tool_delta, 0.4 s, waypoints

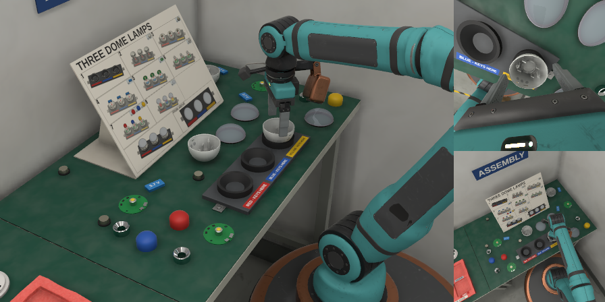R 126 743 1214, 1 100 0, -19 0 98, 92. Camera 1612, 0 57 82, 100 0 0

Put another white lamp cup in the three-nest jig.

R547656476500519503500
